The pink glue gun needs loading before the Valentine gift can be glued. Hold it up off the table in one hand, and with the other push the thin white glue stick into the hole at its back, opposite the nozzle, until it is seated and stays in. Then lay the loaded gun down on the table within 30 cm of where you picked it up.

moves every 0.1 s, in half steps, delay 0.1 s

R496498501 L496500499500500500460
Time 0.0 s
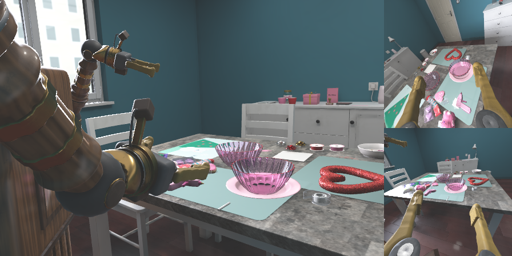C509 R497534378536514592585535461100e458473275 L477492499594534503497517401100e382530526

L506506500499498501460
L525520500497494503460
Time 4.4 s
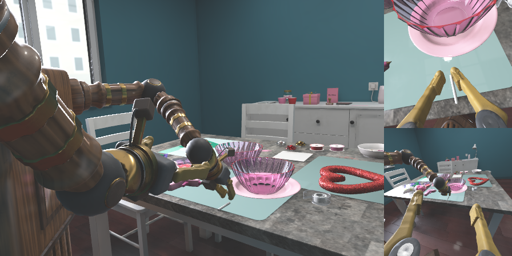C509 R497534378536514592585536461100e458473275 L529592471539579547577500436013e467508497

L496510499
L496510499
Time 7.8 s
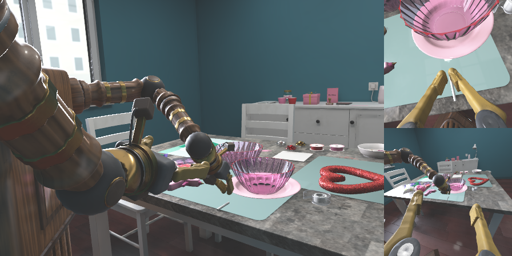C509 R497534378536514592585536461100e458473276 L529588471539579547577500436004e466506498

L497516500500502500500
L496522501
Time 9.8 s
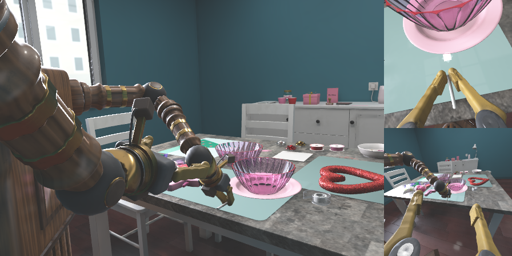C509 R497534378536514592585536461100e458473276 L529597471540579547576500435005e467511496

L496446499
L496456499
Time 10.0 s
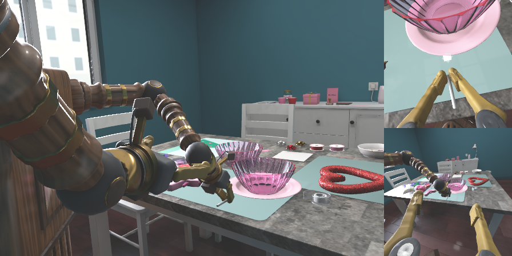C509 R497534378536514592585536461100e458473276 L529593471540579547576500435005e467509497

hold
hold
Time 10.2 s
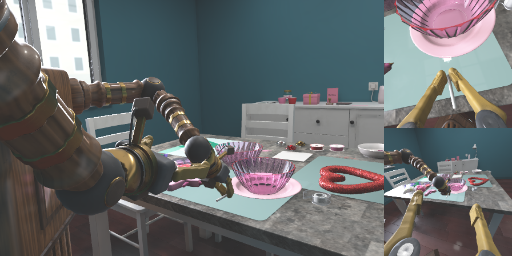C509 R497534378536514592585536461100e458473276 L529590471540579547576500435006e466507498

hold
L497496500
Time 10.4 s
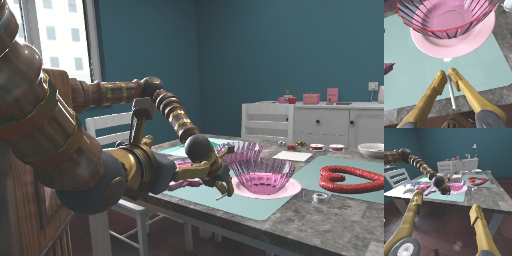C509 R497534378536514592585536461100e458473276 L529589471540579547576500435006e466506498

hold
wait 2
R504508513499502507460 L500480492496502499500
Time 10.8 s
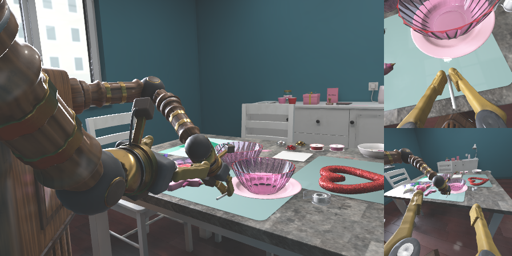C509 R497534378536514592585536461100e458473276 L530589471540579547576500435006e466506498

R516516530499504516460 L507458482489504494500
R529528548499506527460 L514436466479508490500
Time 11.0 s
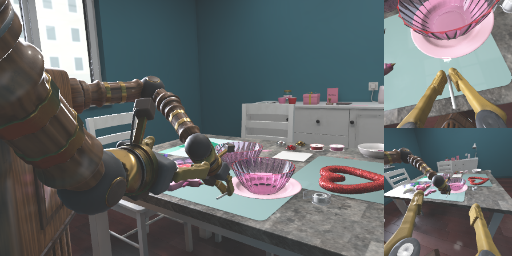C509 R498535379536515592584537461091e458472276 L530588470541579546576499435006e466506498

R538536562498508534460 L521428456473512488500
R543542570496508541467 L525432449469514483500
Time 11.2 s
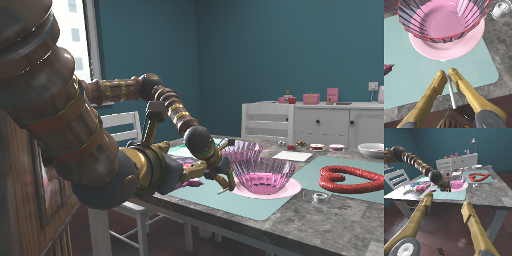C509 R502538384537519591579545459043e465472283 L532581466545581538573490433006e464502500

R546544576496508544500 L528444443466514483500
R548544580496510544500 L526458442464514482500
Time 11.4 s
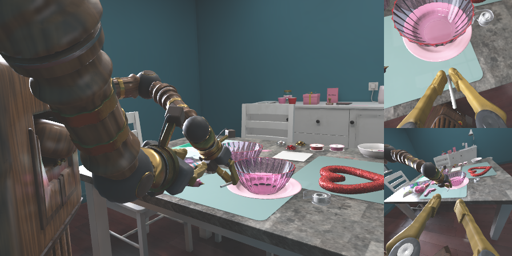C509 R505540389536523590574552457030e468471287 L534577463549581531571483431006e463501501

R548546580496510544500 L528468440462516482500
R548546580495510545500 L528476440462516482500
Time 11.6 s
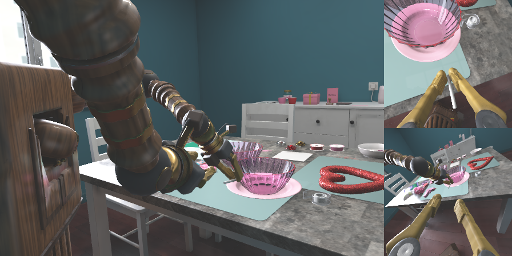C509 R509544395535529589566560455030e473471294 L536574458554581521567473431006e462501503

R546544581495510545500 L528480440462516482500
R546544581495510545500 L528482437463516481500
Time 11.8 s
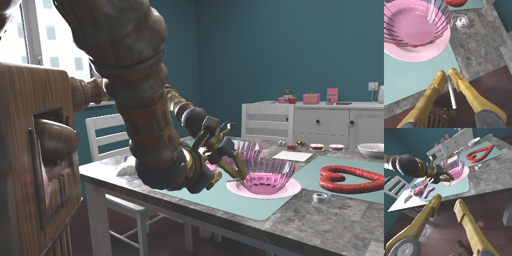C509 R513548401533534588557567452030e478473302 L539572453559580509563462432006e460501505

R543544581496508544500 L526482439463516481500
R542544583498508545500 L525482440464516482500
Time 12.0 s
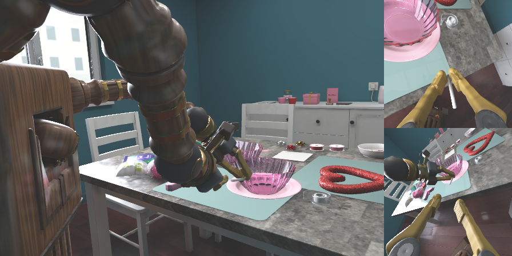C509 R518553410530541586544575450030e483476310 L542570447564577496556450434006e459504506

R541544582496508544500 L523484445466514483500
R542542580495510542500 L519486455472512486500
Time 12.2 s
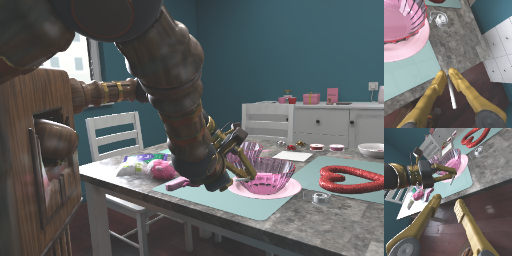C509 R521556415527544586536578449030e485479312 L544569444567574488552443436006e459505506

R545540574495510540492 L514490466477510489500
R540534565498508531500 L505494480
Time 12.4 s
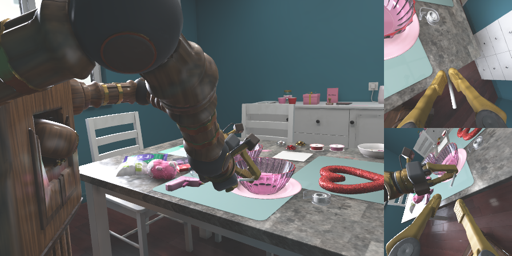C509 R526560423522549584522581447028e489489318 L546568439569569479547435440006e459507507

R536530552497506523500
R530524541
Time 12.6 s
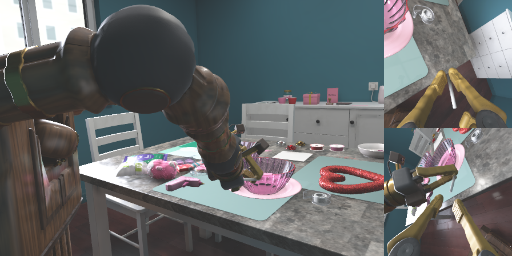C509 R529563427520551584516583446022e490494319 L547568438570568476545433441006e458508507

R523518534 L494498497499500499500
R513510524500502500500 L496500499
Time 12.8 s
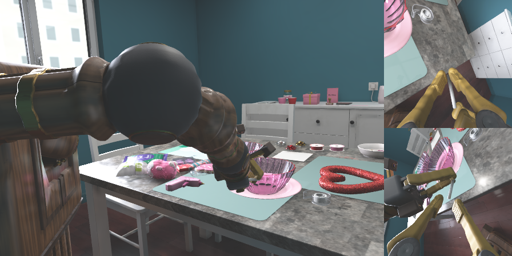C509 R532565430519552583513583445022e491502320 L547567438570567476545432442006e458508507

hold
hold
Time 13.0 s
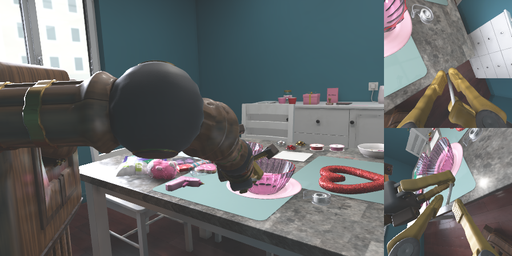C509 R534566432519552583512583445022e492507323 L547568438570567476545432442006e458509507

hold
hold
R493496502499500499478
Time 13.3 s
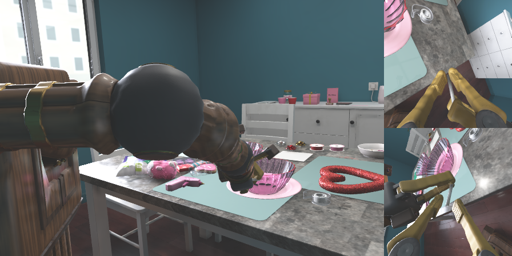C509 R534566432519552583512583445022e492507323 L547568438570567476545432442006e458509507

hold
hold
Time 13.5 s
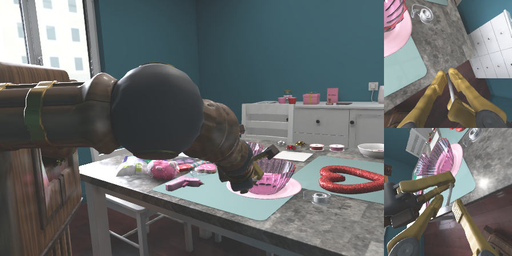C509 R535566432519552583512583445018e492507323 L547568438570567476545432442006e458509507

hold
hold
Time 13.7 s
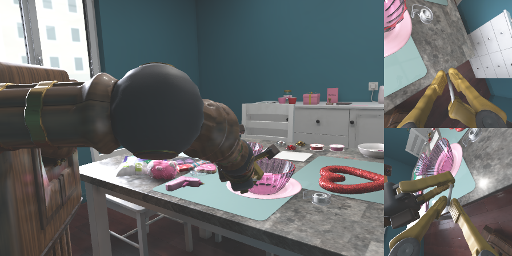C509 R535566432519552583512583445005e492507323 L547568438570567476545432442006e458509507

hold
hold
R490494502
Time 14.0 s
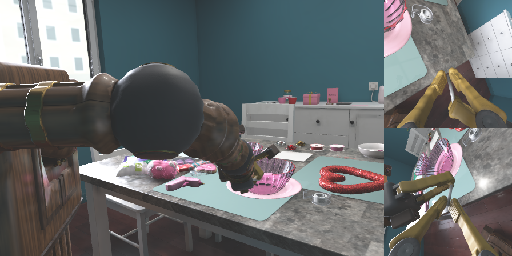C509 R535566432519552583512583445005e492507323 L547568438570567476545432442006e458509507

R489494503 L494500497
R489492503
